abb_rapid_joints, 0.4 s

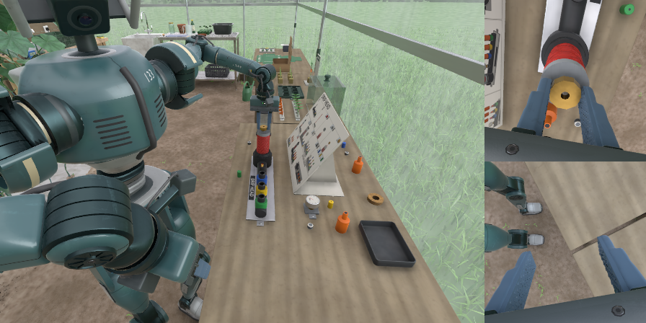R joints 123 59 -121 118 -57 64 -52, 381 -174 303, -6 43 -90, 99 16 1, 66. L joints 83 122 -96 122 -93 78 -68, 195 521 194, 0 -1 -100, -92 -38 0, 30. Torso joints 496. Base. Camera 579 -326 648, -41 72 -56, 87 49 -1
T_ROB_R: MoveAbsJ [122.8,59.4,-121.2,118.1,-56.8,63.6,-52.5], vmax, fine, tool0;
T_ROB_R: g_MoveTo 65.6;
T_ROB_L: MoveAbsJ [83.3,122.3,-96.3,121.8,-92.8,77.8,-67.8], vmax, fine, tool0;
T_ROB_L: g_MoveTo 29.7;
Set_torso [495.7];
Set_base [0.0,0.0,0.0];

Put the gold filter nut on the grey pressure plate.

T_ROB_R: MoveAbsJ [122.8,59.3,-121.2,118.0,-56.8,63.6,-52.4], vmax, fine, tool0;
T_ROB_L: MoveAbsJ [79.6,122.2,-94.5,121.9,-92.1,75.1,-111.9], vmax, fine, tool0;
T_ROB_L: g_MoveTo 20.9;
Set_base [-0.1,0.1,0.0];
